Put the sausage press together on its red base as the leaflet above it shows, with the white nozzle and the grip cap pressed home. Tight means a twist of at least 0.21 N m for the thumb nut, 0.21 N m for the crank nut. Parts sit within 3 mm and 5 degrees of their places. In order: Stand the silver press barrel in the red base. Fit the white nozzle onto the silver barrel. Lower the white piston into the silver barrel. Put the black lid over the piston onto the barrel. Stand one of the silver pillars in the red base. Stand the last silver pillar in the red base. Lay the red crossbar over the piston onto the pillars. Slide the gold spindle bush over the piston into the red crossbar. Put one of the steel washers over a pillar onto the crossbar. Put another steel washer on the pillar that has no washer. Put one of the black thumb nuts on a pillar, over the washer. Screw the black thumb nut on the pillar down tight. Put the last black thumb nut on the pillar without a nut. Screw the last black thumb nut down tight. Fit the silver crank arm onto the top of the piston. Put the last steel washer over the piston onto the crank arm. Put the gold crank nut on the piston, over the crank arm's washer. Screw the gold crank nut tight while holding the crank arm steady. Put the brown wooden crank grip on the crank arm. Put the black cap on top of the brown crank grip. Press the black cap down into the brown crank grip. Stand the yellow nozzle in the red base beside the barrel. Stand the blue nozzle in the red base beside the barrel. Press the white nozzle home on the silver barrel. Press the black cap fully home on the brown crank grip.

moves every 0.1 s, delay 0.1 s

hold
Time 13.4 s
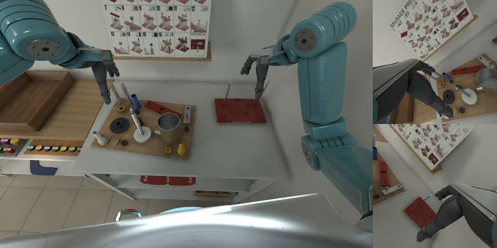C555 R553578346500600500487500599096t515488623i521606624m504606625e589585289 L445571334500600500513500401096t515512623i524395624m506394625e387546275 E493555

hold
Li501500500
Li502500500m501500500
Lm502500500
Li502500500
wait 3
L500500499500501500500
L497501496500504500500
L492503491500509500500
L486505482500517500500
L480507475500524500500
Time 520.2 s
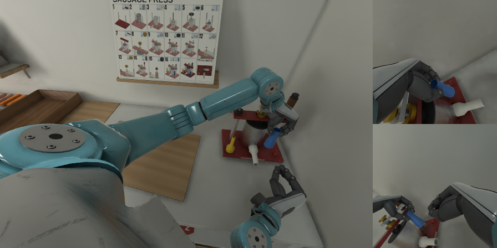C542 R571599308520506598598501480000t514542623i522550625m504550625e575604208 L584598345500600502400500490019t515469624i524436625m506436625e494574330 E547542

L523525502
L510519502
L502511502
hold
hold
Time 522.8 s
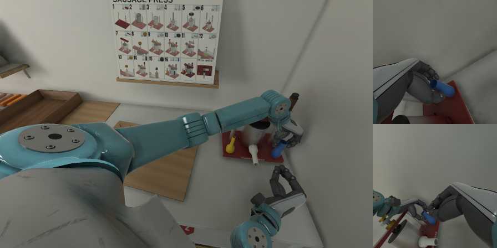C542 R571599308520506598598501480000t514542623i522550625m504550625e575604208 L595614345501600503400501492036t515478624i524428625m506428625e502575323 E547542

L500488500
L500480500
L499474499t500501500i500499500m500499500
Rt501498500i500502500m500503500 L493473496t500502500i500498500m500498500
Rt501487501i501514502m500513501 L485478493
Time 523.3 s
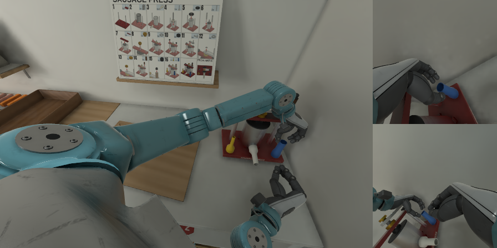C542 R571599308520506598598501480000t514542623i522551625m504550625e575604208 L594605345501600503400501492037t515479624i524427625m506427625e503572325 E547542

Rt501475501i502526501m499524501 L476483491
Rt500474501i500527500m500526500 L468485491
Rt500482500i499518499 L461487494
Rm501509499 L455491498t500501500i499499500
Rt501498500i499501499 L451493501t500506500i499494500m500494500
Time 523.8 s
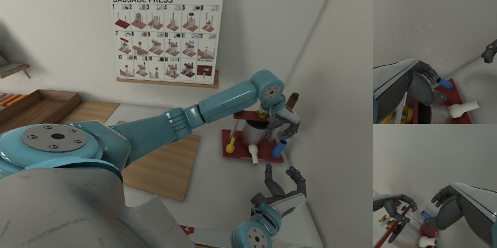C542 R571599308520506598598501480048t514515624i522579626m504578625e575604208 L579596341501600503400502492040t515481624i524426625m506425625e491576330 E547542

L449492502t500511500i500489500m500489500
L448492501
L448492501
L447493501
L447494501
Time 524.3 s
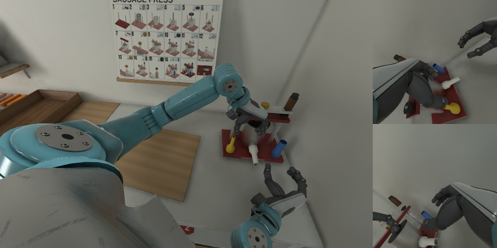C542 R571599308520506598598501480050t515514624i521579625m504579625e575604208 L552592341502600503400502492061t515491624i524415625m506415625e467579335 E547542

L449495501
L451495501
L461496500
L474498500
L486499501
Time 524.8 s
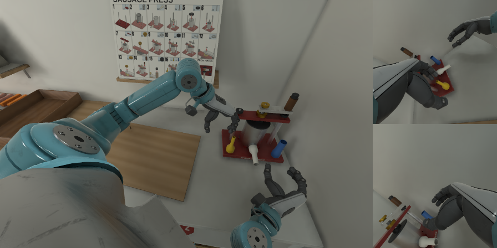C542 R571599308520506598598501480050t515514624i521579625m504579625e575604208 L528589341501600503400502492062t515492624i524415625m506415625e441576335 E547542

hold
L499500500
hold
Lt500498500i500501500m500501500
L504503500t500494500i500506500m500506500
L511507499500501500500m500511500
L523513498499503500500t500494500i500506500m500505500
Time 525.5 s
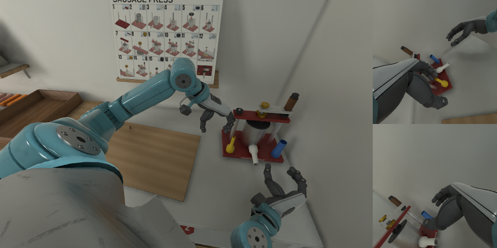C542 R571599308520506598598501480050t515514624i521579625m504579625e575604208 L526590341501600503400501492059t515490624i524416625m506416625e438575334 E547542

L535521497499505500500t500496500i500505500m500505500
L543526496500506500500t500496500i500505500m500503500
L546528495500506500500t500497500
L547529494500506500500t500499500i499500500m500501500
L548529495500506500500t501494500i499503500m500503499
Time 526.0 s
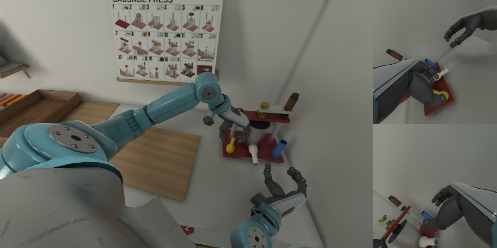C542 R571599308520506598598501480050t515514624i521579625m504579625e575604208 L544601339500600501400500501043t515483624i524425625m506425625e455582334 E547542

L547529495499505500500t500498500i500501500m501500500
L545528495499505500500t500495500i500502500m500503500
L537523496500505500500t500501500i500499500m500499500
L525516498i500499500m500499500
L513508499500501499500
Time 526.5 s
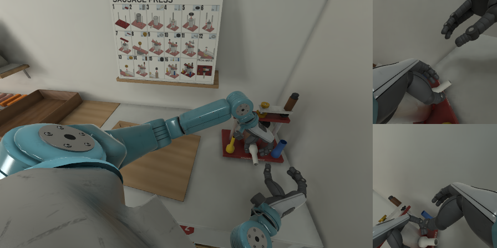C542 R571599308520506598598501480050t515514624i521579625m504579625e575604208 L567615336499600500401499511037t515479624i523426625m506427625e476586329 E547542

L505503499
hold
hold
L500501501
L500507501
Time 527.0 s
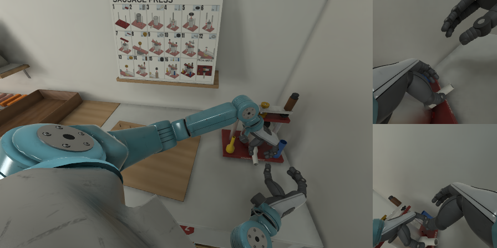C542 R571599308520506598598501480050t515514624i521579625m504579625e575604208 L571618336500600500401500512040t515481624i524425625m507426625e479586328 E547542

L500514500
L501518500
L502517500
L503510500
L503504500
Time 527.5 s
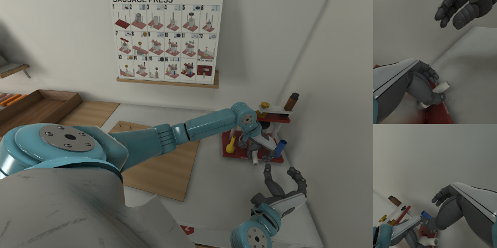C542 R571599308520506598598501480050t515514624i521579625m504579625e575604208 L572625336500600500401500512040t515481624i524425625m507426625e479588326 E547542

L504500500
L504500500
hold
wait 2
L502500499t499498500
L503500499
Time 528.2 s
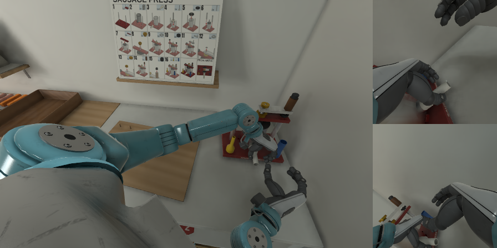C542 R571599308520506598598501480050t515514624i521579625m504579625e575604208 L573625336500600500401500512042t515482624i524425625m507426625e481588326 E547542

Lt499497500
Lt500496500
hold
Lt500496500
Lt500496500
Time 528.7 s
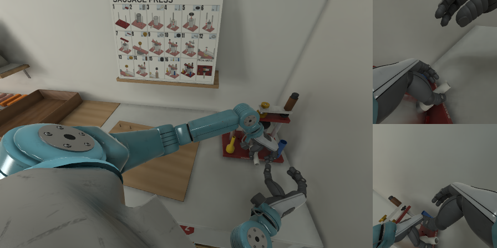C542 R571599308520506598598501480050t515514624i521579625m504579625e575604208 L574625336500600500401500512042t515482625i524425625m507426625e482588325 E547542

L498500501t500496500
L495499501
L495495501
L497490500t500500499
L498482500t500502499
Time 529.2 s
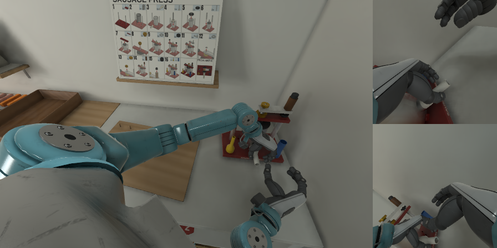C542 R571599308520506598598501480050t515514624i521579625m504579625e575604208 L572624336500600500401500512038t515478625i524425625m507426625e480588326 E547542

L499476500t500502500
L500479501
L500485501
L500492500
hold
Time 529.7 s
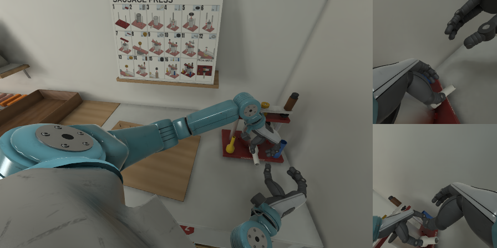C542 R571599308520506598598501480050t515514624i521579625m504579625e575604208 L572615337500600500401500512040t515480624i524425625m507426625e481585328 E547542

hold
hold
L502494502500499500500t500497500i500502500m500502500
L505486505500496500500i500501500m500501500
L509473510500492500500t501491499i500503500m500504500
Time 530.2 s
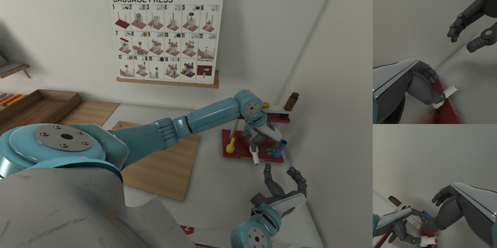C542 R571599308520506598598501480050t515514624i521579625m504579625e575604208 L572612337500600500401500511038t515479624i524426625m507426625e481584329 E547542

L512462514500490500500t500498500i500503500
L514455517500488500500t500494499
L516453516500487500500t499503500i500501500
L516452515501487500500i500501500
L515451512501487500500
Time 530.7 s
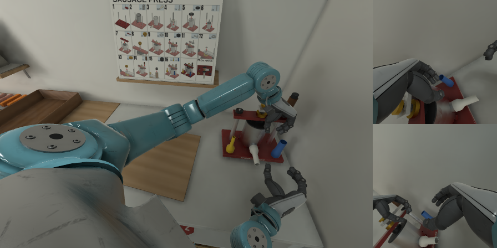C542 R571599308520506598598501480050t515514624i521579625m504579625e575604208 L579591345500600500400500490030t515474624i523429625m507430625e490574331 E547542

L514450509500487500500
L515450508500487500500
L516455510500487500500
L518461514501487500500
L520470523501488500500
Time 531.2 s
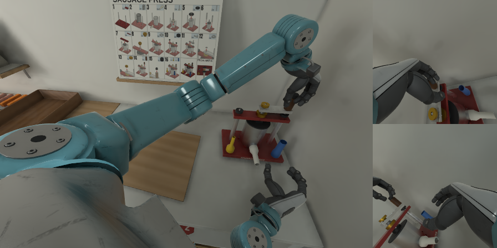C542 R571599308520506598598501480050t515514624i521579625m504579625e575604208 L587565351500600499406499467032t515477624i523430625m507430625e503556331 E547542

L520479529500489499500
L516492526500492499500
L512502519501495500500
L507509511501497500500
L502511505
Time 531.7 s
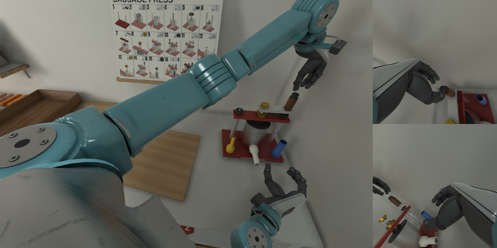C542 R571599308520506598598501480050t515514624i521579625m504579625e575604208 L596559362499600499412499453032t515477624i523430625m507430625e513538325 E547542

L500509501
hold
hold
hold
L500505501
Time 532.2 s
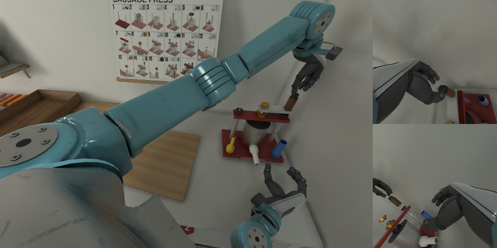C542 R571599308520506598598501480050t515514624i521579625m504579625e575604208 L596562363500600500412500452032t515477624i523430625m507430625e513540325 E547542

L499510501
L499513501
L499512500
L499507500
hold
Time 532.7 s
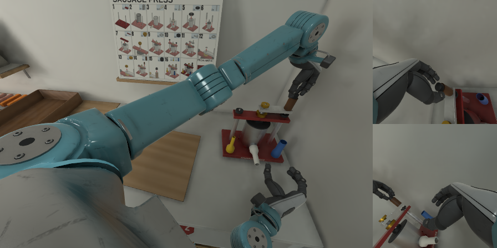C542 R571599308520506598598501480050t515514624i521579625m504579625e575604208 L595567363500600500412500452032t515477624i523430625m507430625e512544326 E547542

hold
Lt500498500i500502500m500502500
Lt500492500i500507500m500508500
Lt500489500i500511500m500511500
Lt500489500i500510500m500510500
Lt500498500i500501500m500501500
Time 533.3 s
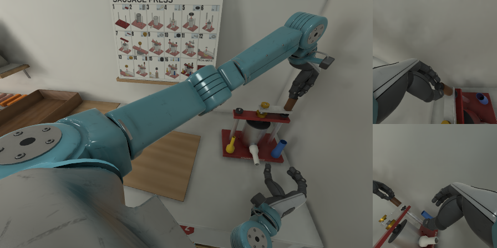C542 R571599308520506598598501480050t515514624i521579625m504579625e575604208 L595567363500600500412500452017t515470624i524437625m507438625e512544326 E547542

Lt501495498i499501499m499501498
Lt501490496i499503498m499504497
Lt501489496
Lt501489497i499506498m500506498
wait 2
L500500499
L500500498
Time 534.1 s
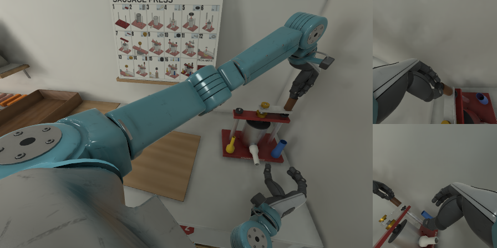C542 R571599308520506598598501480050t515514624i521579625m504579625e575604208 L595567363500600500412500452015t515468624i523438625m506438625e512545326 E547542

hold
hold
hold
L499500498
hold
hold
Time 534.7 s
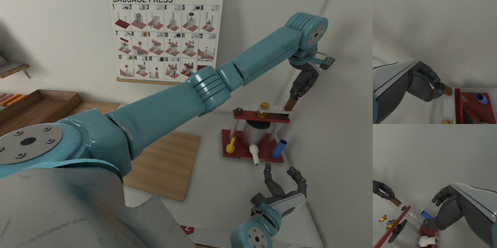C542 R571599308520506598598501480050t515514624i521579625m504579625e575604208 L595567362500600500412500452015t515468624i523438625m506438625e512545326 E547542

L500500499
hold
hold
hold
L499500499
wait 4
L500500501t500492498i500504499m500504499
Lt500497500i500501500m500501500
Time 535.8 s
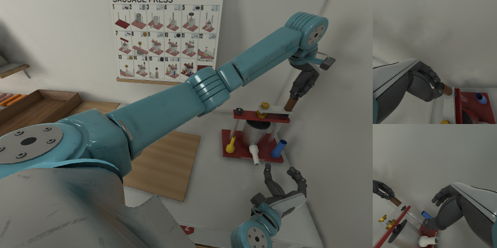C542 R571599308520506598598501480050t515514624i521579625m504579625e575604208 L595567362500600500412500452015t515468624i523438625m506438625e511546326 E547542

Lt500501500i500499500m500499500
Lt500501500i500499500m500499500
Lt500502500i500498500m500498500
Lt500503500i500498500m500498500
Lt500506500i500494500m500494500
Lm500493500
Lm500493499
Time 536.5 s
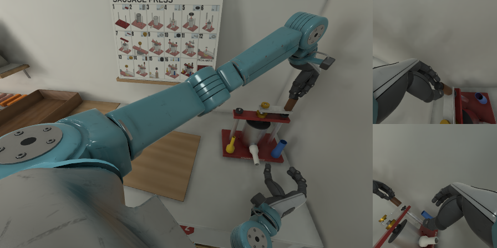C542 R571599308520506598598501480050t515514624i521579625m504579625e575604208 L595567362500600500412500452023t515472624i524434625m506434625e512545326 E547542

Lt501502500m500498500
hold
hold
L500499500t500501500
L500494500
L501489500
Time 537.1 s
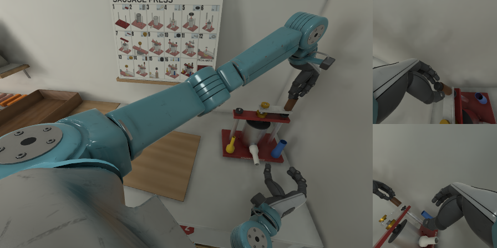C542 R571599308520506598598501480050t515514624i521579625m504579625e575604208 L595567362500600500412500452031t515476624i524430625m506429625e512545326 E547542

L501486500
L501486499
L500492500
hold
hold
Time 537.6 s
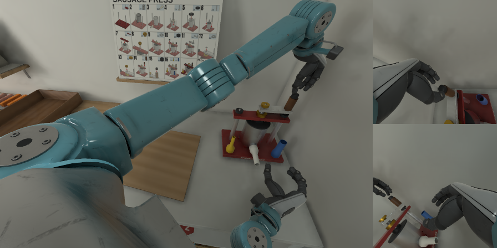C542 R571599308520506598598501480050t515514624i521579625m504579625e575604208 L595561362500600500412500452032t515476624i524430625m506429625e513541325 E547542

hold
L500506501
L500512501
L500514502
L500513502
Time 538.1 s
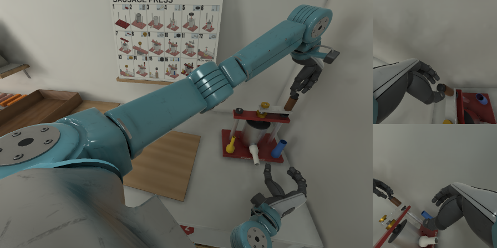C542 R571599308520506598598501480050t515514624i521579625m504579625e575604208 L595564362500600500412500452032t515476624i524430625m506429625e513542326 E547542

L500509501
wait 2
Lt500498500i500502500m500503500
Lt500493500i500508500m500508500
Lt500489500i500511500m500512500
Lt500490500i500510500m500510500
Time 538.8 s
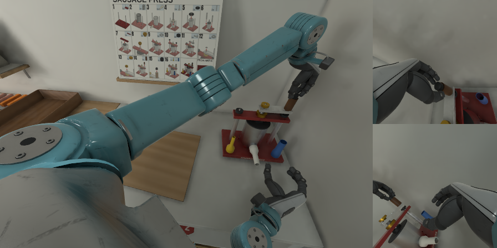C542 R571599308520506598598501480050t515514624i521579625m504579625e575604208 L595567363500600500412500452027t515475624i524432625m506432625e512545326 E547542

Lt500497500i500505500m500505500
Lt500499499i499501499m500501499
Lt501494497i499503498m500503497
Lt501488496i499505498m500505497
Li499506498
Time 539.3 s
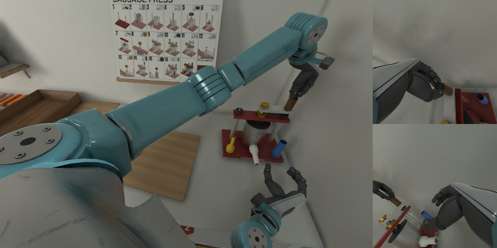C542 R571599308520506598598501480050t515514624i521579625m504579625e575604208 L595567363500600500412500452016t515469624i524438625m506439625e512545326 E547542

Li499506498m500506498
hold
L500499499
L499499498
L499499497
L499500496
hold
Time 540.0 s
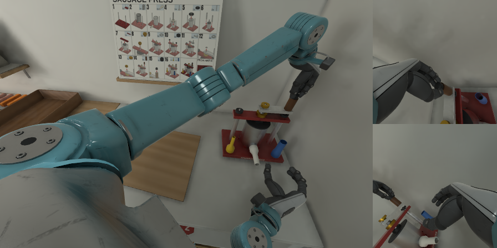C542 R571599308520506598598501480050t515514624i521579625m504579625e575604208 L595567362500600500412500452015t515469624i524439625m507439625e512546326 E547542

hold
hold
L500500501
hold
L500499502
L500499502
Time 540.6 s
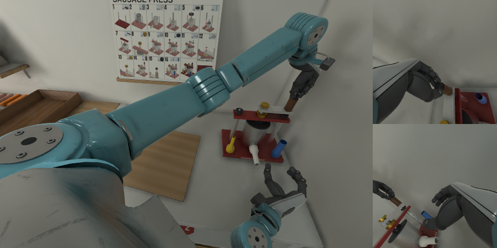C542 R571599308520506598598501480050t515514624i521579625m504579625e575604208 L595567362500600500412500452015t515469624i524439625m507439625e512546326 E547542

hold
hold
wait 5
L500499501
L500499502
hold
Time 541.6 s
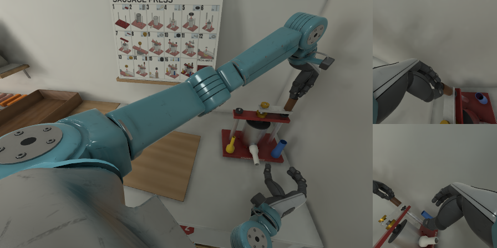C542 R571599308520506598598501480050t515514624i521579625m504579625e575604208 L595567363500600500412500452015t515469624i524439625m507439625e512545326 E547542

hold
hold
L500499499
L500499498
L499499497
hold
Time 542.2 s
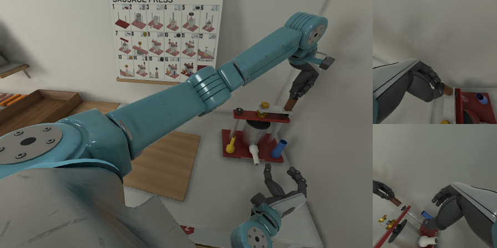C542 R571599308520506598598501480050t515514624i521579625m504579625e575604208 L595567362500600500412500452015t515469624i524439625m507439625e512545326 E547542

hold
L500499499
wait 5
L500499499
hold
hold
hold
L500499500
L501499501
L501499501
L500499501
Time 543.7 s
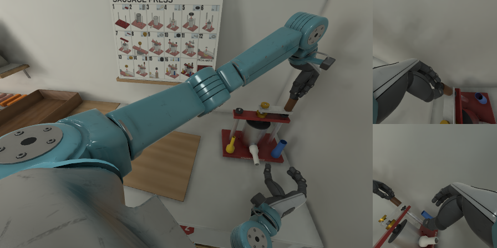C542 R571599308520506598598501480050t515514624i521579625m504579625e575604208 L595567362500600500412500452015t515469624i524439625m507439625e512545326 E547542

L500499501
hold
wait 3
L499499501
hold
L500499500
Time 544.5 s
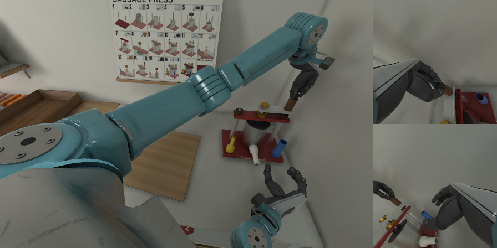C542 R571599308520506598598501480050t515514624i521579625m504579625e575604208 L595567363500600500412500452015t515469624i524439625m507439625e512545326 E547542

hold
Lt501491498i499504499m499504498
Lt500497500i500501500m500501500
Lt500501500i500499500m500499500
Lt500501500i500499500
Lt500502500i500498500m500498500
Lt500502500i500498500m500498500
Lt500506500i500494500m500492500
Li500494500
Lt500504500
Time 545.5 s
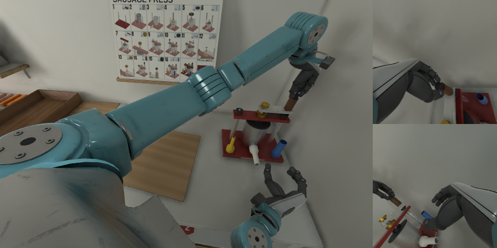C542 R571599308520506598598501480050t515514624i521579625m504579625e575604208 L595567363500600500412500452023t515472624i524435625m506435625e512545326 E547542

hold
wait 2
L500499500
L500494500
L500489500
L500486500
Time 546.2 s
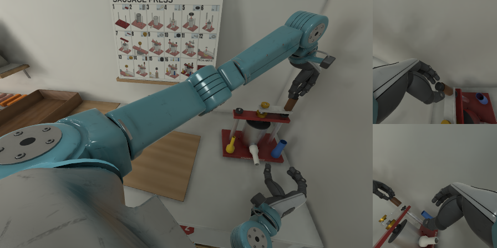C542 R571599308520506598598501480050t515514624i521579625m504579625e575604208 L595566363500600500412500452032t515476624i524430625m506429625e512544326 E547542

L500487500
L500491500
hold
hold
hold
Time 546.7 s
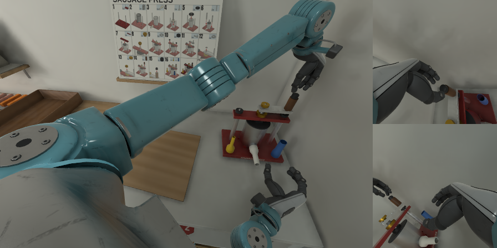C542 R571599308520506598598501480050t515514624i521579625m504579625e575604208 L595561363500600500412500452032t515476624i524430625m506429625e513540325 E547542

hold
hold
L500501501
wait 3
L500494500
L499488499t500503500i500497500m500498500
L494487497t500509500i500491500m500492500
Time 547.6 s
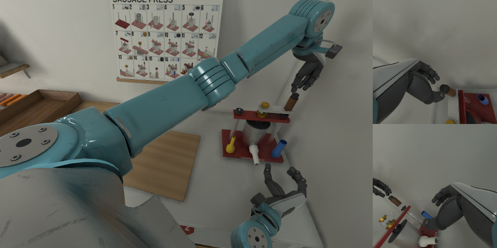C542 R571599308520506598598501480050t515514624i521579625m504579625e575604208 L595560363500600500412500452032t515476624i524430625m506429625e513540325 E547542

L486492494t500514500i500486500m500487500
L474499490t500513500i500488500m500488500e476524520
L463505484m500492500
L455508480
L452508479
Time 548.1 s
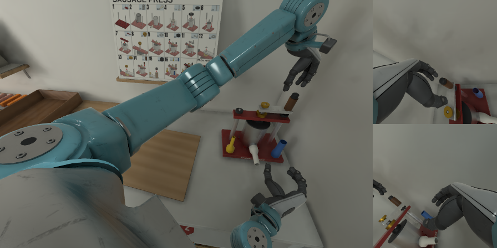C542 R571599308520506598598501480050t515514624i521579625m504579625e575604208 L585557358500600500412500452060t515490624i524416625m506416626e504548332 E547542

L451508479
L451507479e463522512
L451507479e458512514
L452506479e450500517
L454507480e446491516
